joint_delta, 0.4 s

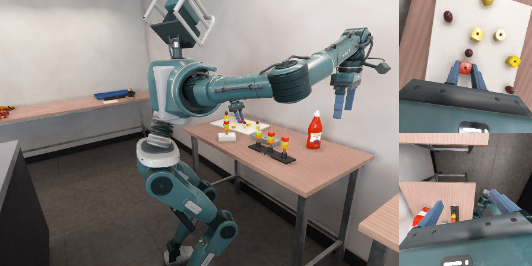R joints 108 64 -91 86 97 -106 83, 468 -408 306, 0 0 -100, -87 -50 0, 110. L joints 78 60 -105 57 -53 60 -85, 522 444 31, 16 -39 -91, -93 -38 0, 26. Torso joints 311. Base. Camera -161 -979 518, 24 91 -34, 96 -28 -6

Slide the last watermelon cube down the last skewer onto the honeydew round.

L569552472644440470636499 B500500500
